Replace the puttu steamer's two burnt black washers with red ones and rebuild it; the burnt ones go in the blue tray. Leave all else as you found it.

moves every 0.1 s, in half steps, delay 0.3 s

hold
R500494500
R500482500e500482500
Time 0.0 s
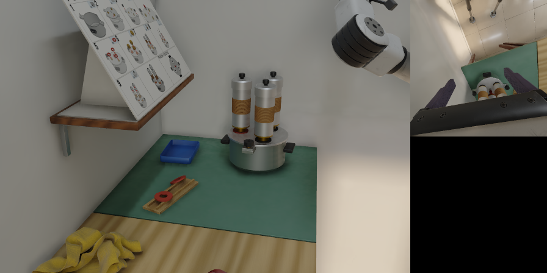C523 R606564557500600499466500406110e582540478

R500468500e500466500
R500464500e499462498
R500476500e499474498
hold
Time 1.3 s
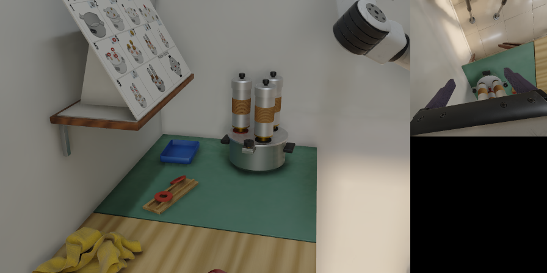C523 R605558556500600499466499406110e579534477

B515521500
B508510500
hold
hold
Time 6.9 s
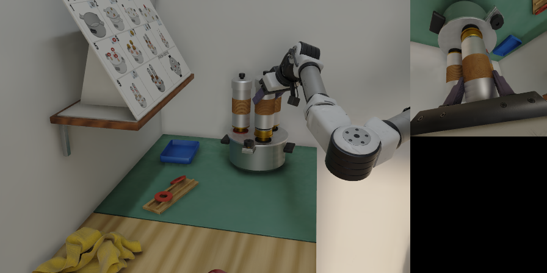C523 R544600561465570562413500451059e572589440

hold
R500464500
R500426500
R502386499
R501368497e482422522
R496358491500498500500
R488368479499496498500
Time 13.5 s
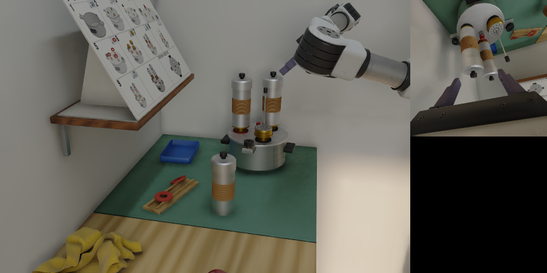C523 R562585579434571525464499407084e561548484

hold
hold
R486518504
R471536509
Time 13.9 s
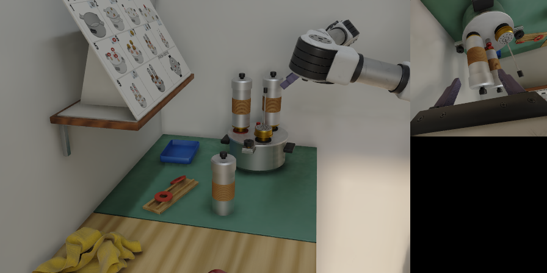C523 R562592580434571525464500407084e560551485

R462548514
R463546515
R470540512
R476532509
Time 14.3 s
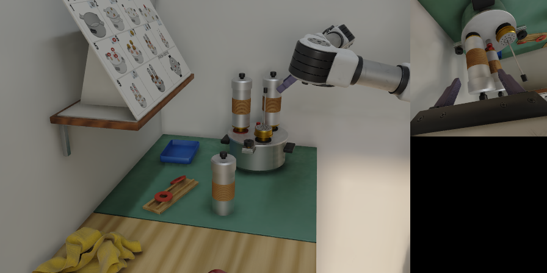C523 R558598582434571525464500407084e559554485

R481524507
R485520505
R491512504
hold
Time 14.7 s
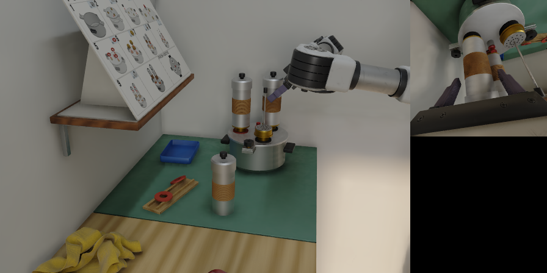C523 R553605584434571525464500407084e559557485

hold
R502500499500500500460
R500500500500500500460
R500500500500500500460
R500500500500500500460e498508496
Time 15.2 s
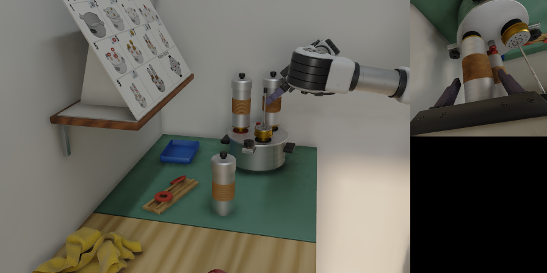C523 R551607584434571525464500407084e558558486

R500500500500500500460
R500500500500500500490
R500498500500500500490
R500488500502500499490
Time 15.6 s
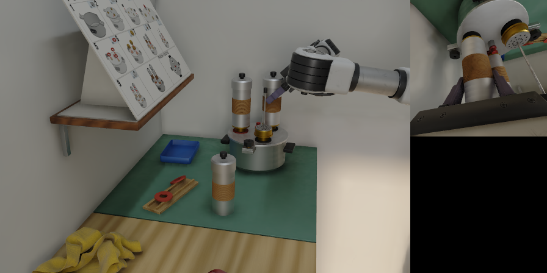C523 R551607584434571525464500407059e558559485

R500474500
R500466500
R502466499
R500478500
hold
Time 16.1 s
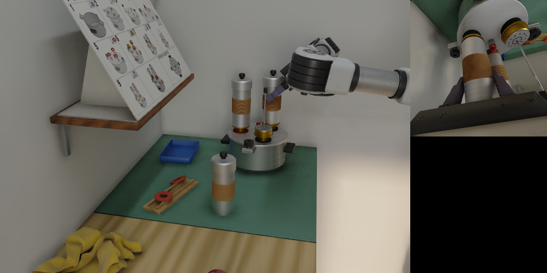C523 R551604584434571526464501407059e559557485

hold
hold
R502498499
R502480499
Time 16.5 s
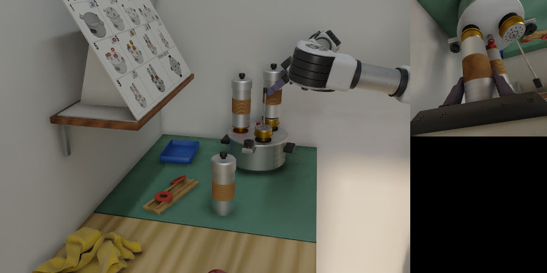C523 R551600584434571526464501407059e559556485

R502448499
R500410500e509460500
R500380500e512450501
R500366496e516442497
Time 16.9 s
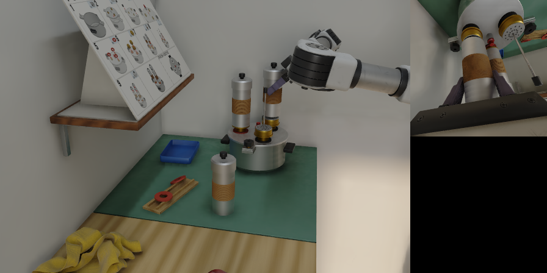C523 R551596584434571526464501407059e559553484

R498364486e520440491
R490388456499498503500e518456463
R477430414499496503500e513482421
R467470379500494500500e513508383
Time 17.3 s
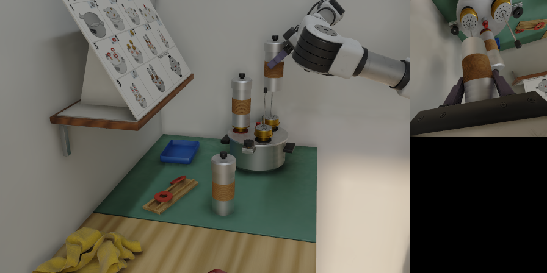C523 R551571583435571526464501407059e562542483

R462490365500494500500e518526370
R463498362500494500500e526536368
R463502362500494500500e536542370
R463502362500494500500e545546375
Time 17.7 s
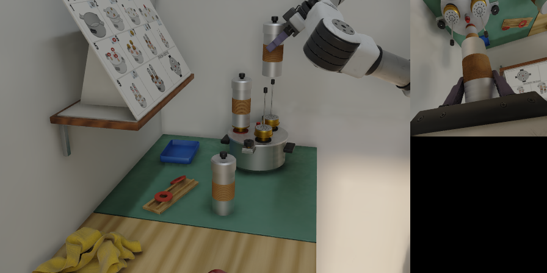C523 R546561562433571524467500406059e565542463

R463502362498494501500e554546381
R462500363498494501500e560550389
R462500363500494500500e568554397
R463500362500492500500e573554406
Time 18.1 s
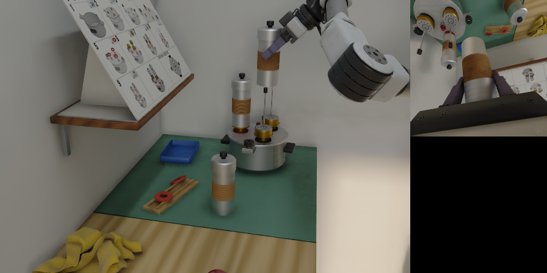C523 R539561534433571521470500405059e574551438

R463500362500492500500e574554418
R465508366500494500500e575558429
R464526369500494500500e577568434
R469554384e574580447
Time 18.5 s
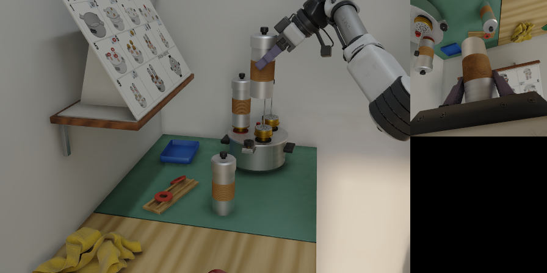C523 R531561506432571518474500403059e588562418

R476588412500496500500
R484618443498496501500
R492632473498496501500
R500638491e547598500
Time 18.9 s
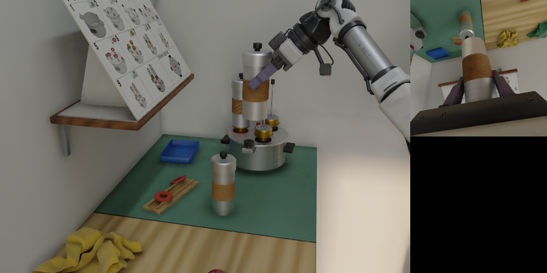C523 R525572483431571517477501403059e603578407

R502640499e545598507
R500638500e550594512
R500638500500498500500e553588515
R502630499e552578517
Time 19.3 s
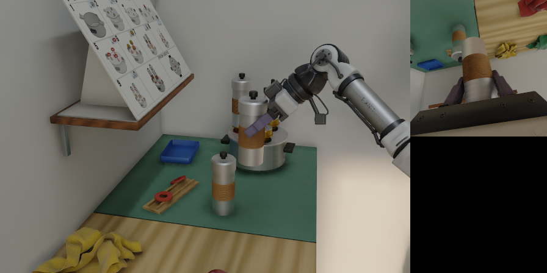C523 R524600479431570515479500402059e614598406

R502622499e551568518
R501600497e541552516
R502576499e531536514
R502552499e520524510
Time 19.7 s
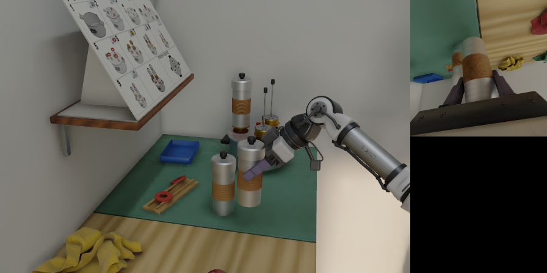C523 R524626480430570515479500402059e624615410

R502532499
R502516499
hold
hold
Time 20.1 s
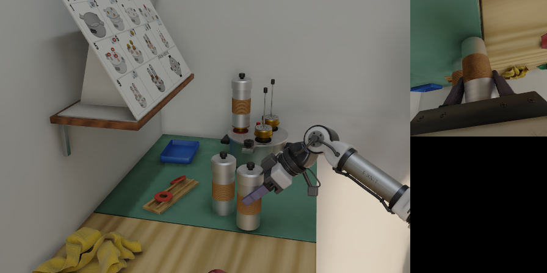C523 R525639479431570515479500402059e629621412

R500502500502500499522
hold
hold
hold
hold
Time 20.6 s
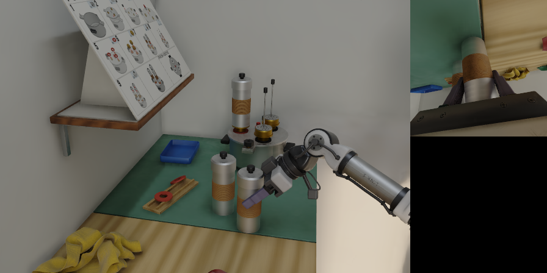C523 R525639479431570515479500402059e630621412

hold
R502496499
R518478496
R534456493
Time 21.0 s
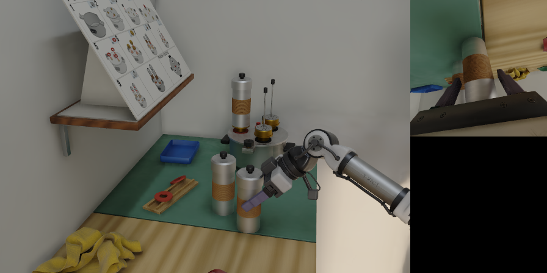C523 R525640479431570515479501402081e630621412

R547436491e517474481
R547424491497500499500e510470480
R532408494498500496500e482456480
R514390498
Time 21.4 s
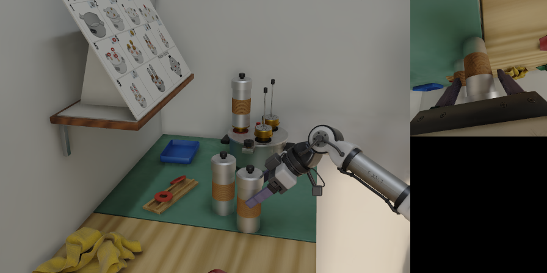C523 R529634478431570515479501402081e632618409

R505376506499500494500
R503374516498502492460
R505386544495502485460e391390503
R508406574494502478460
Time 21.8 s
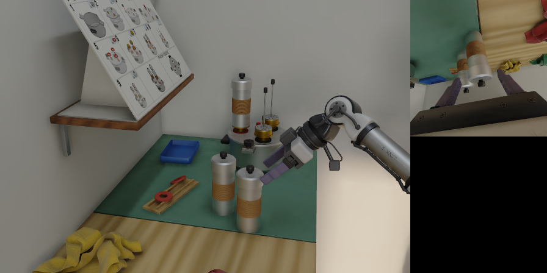C523 R535614477432572514480500402081e625605405

R511438608493502472500
R514464622493502470500e368380572
R515482630492502469470
R517486629491502467500e399380595
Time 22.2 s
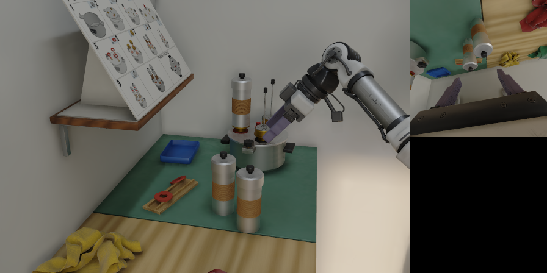C523 R536591491444582512478500402070e601582409

R516488632493502466500e412388608
R515484630494502468500
R518484631494504468500e433426625
R517486629494504468500e445436630
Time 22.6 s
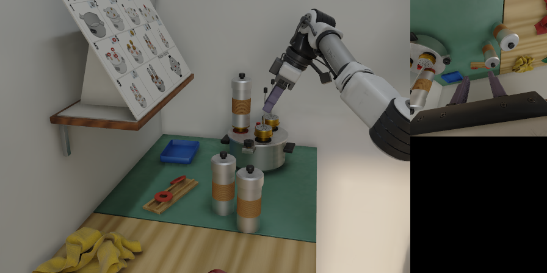C523 R539588514461592508477498403040e579559429

R516484627494502468500e453456633
R515486621494502469500
R514488600495502476500
R510490573498502481500
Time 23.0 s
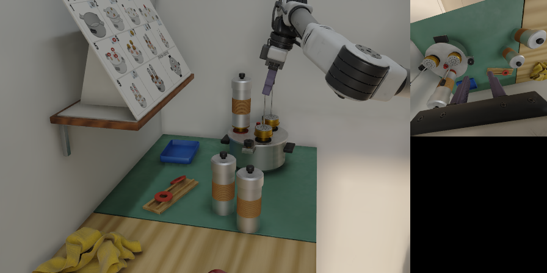C523 R542585540483599503475499403040e567546456

R506494537
hold
hold
hold
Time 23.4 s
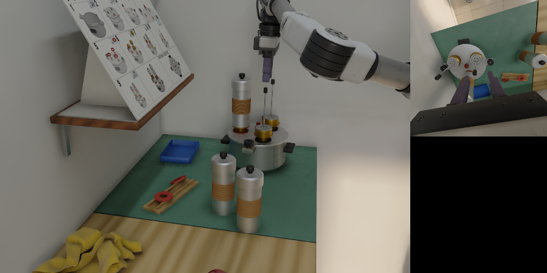C523 R545583559500600500474500403040e562545474

hold
R498520501
R497540499
R497550499
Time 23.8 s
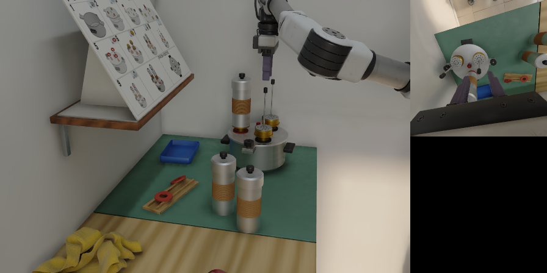C523 R545583559500600500474500403040e562545473

R499546498
R502536499
R500526500
R500514500
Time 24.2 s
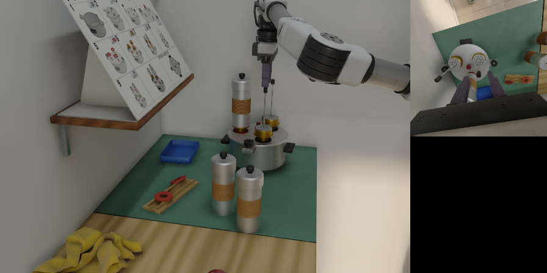C523 R544590559500600500474500403040e561550472

R500506500
hold
R500500500500500500460
hold
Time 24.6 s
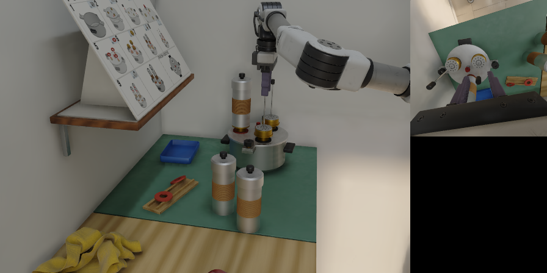C523 R545595559500600500474500403040e561551472

hold
hold
hold
hold
hold
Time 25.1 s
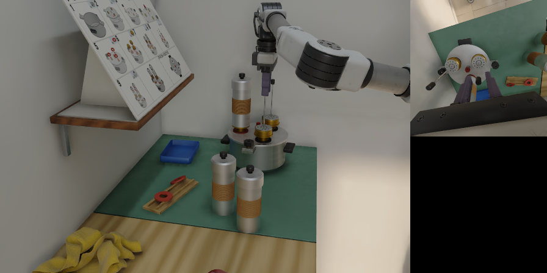C523 R545595559500600500474500403016e561551472

hold
R500498500
R500492500
R500484500
R500480500
R500480500
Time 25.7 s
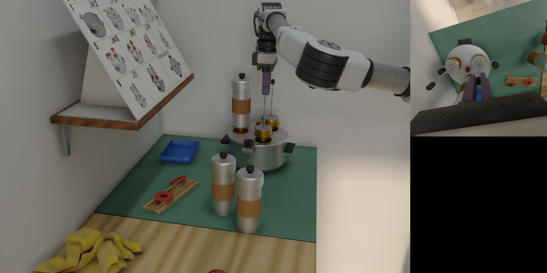C523 R545595559500600500474500403011e561551472

R500488500
hold
hold
R501488473
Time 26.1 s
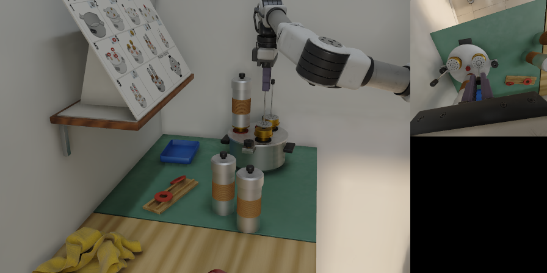C523 R544591559500600500474500403011e561549472

R500478440
R498484402
R498506384e535492392
R499550394e539500395
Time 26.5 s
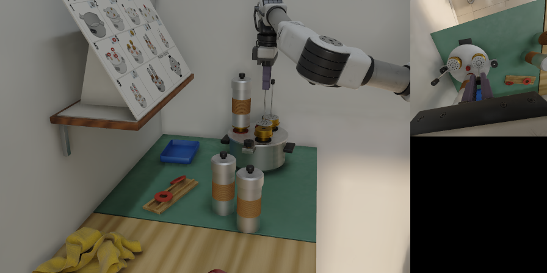C523 R545590556500600500474500403011e562549467

R500588420e528522420
R500620458
R498628486
R499622498
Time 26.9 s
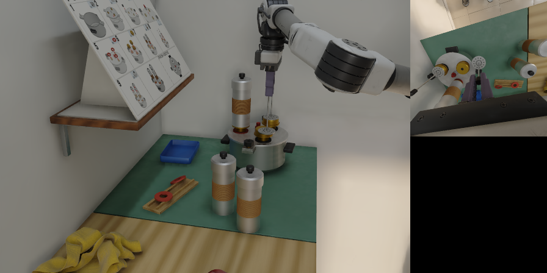C523 R545594535500600501474501403011e569550447

R500606500
R500582500
R500562500
R500538500
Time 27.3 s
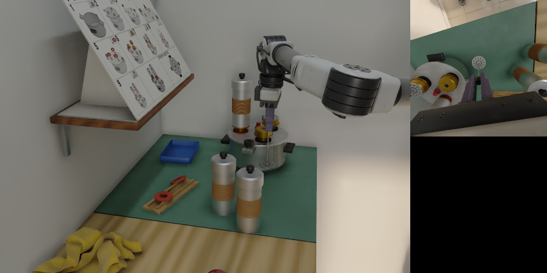C523 R544619531500600500474500403011e568562444

R500524500
hold
hold
hold
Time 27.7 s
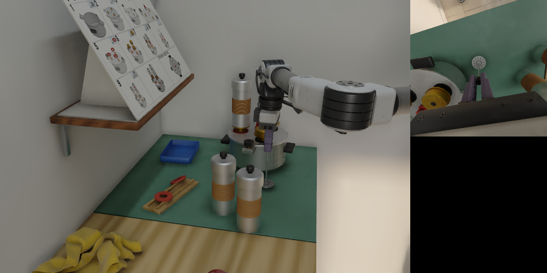C523 R545631531500600500474500403011e568566444

R500502500500500500526
hold
hold
hold
hold
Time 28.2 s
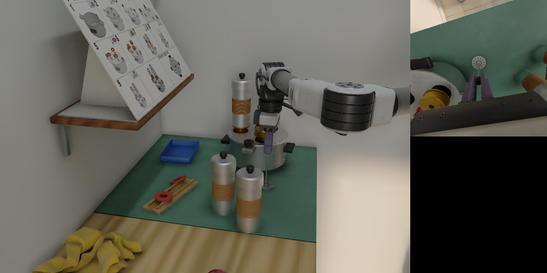C523 R545631531500600500474500403015e568567444

hold
R500482500
R500452500
R500414500
